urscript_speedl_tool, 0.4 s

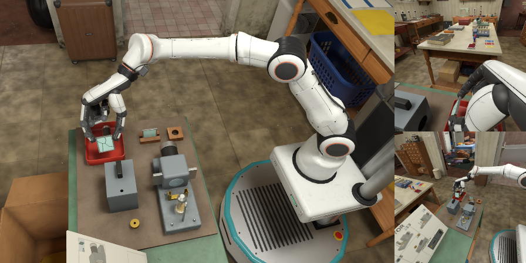R -200 776 568, 7 81 -58, -98 -6 -20, 27, tips 21 33 176, 21 99 178, 9 63 89, -14 60 80, -31 59 72. Base. Camera 893, 9 78 62, 99 -11 0

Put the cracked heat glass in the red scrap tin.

speedl(in_tool([-0.012, 0.004, 0.011, 0.00, 0.01, 0.00]), a=5)
rq_move(233)
set_thumb([0.000, 0.000, 0.000])
set_index([0.000, 0.000, 0.000])
set_middle([0.000, 0.000, 0.000])
set_ring([0.000, 0.000, 0.000])
set_little([0.000, 0.000, 0.000])
set_base([0.000, 0.000, 0.000])
